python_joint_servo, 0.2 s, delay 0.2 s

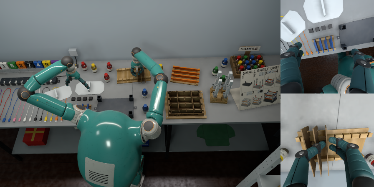R joints 129 32 -86 57 107 -87 -57, 611 9 77, -2 5 -100, -34 94 5, 8, tips 0 -13 145, 12 12 146, -12 12 147. L joints 75 132 -11 126 -41 98 -49, 294 326 248, 0 0 -100, 0 -100 0, 126, tips 0 75 145, 12 -74 147, -12 -74 147. Torso joints 347. Base. Camera -523 -407 1551, 54 19 -82, 26 -96 -5
right.servo_j([2.253, 0.550, -1.509, 0.997, 1.870, -1.523, -1.001])
right.gripper.move(0.008)
right.move_thumb(0.000, -0.013, 0.145)
right.move_index(0.012, 0.012, 0.146)
right.move_middle(-0.012, 0.012, 0.147)
left.servo_j([1.305, 2.298, -0.193, 2.204, -0.712, 1.711, -0.856])
left.gripper.move(0.126)
left.move_thumb(0.000, 0.075, 0.145)
left.move_index(0.012, -0.074, 0.147)
left.move_middle(-0.012, -0.074, 0.147)
torso.move(0.347)
base.move(0.000, 0.000, 0.000)

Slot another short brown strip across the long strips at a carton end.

right.servo_j([2.242, 0.550, -1.512, 1.005, 1.863, -1.509, -0.997])
right.gripper.move(0.007)
right.move_thumb(0.000, -0.011, 0.145)
right.move_index(0.012, 0.010, 0.146)
right.move_middle(-0.012, 0.010, 0.147)
left.servo_j([1.305, 2.299, -0.191, 2.202, -0.711, 1.713, -0.857])
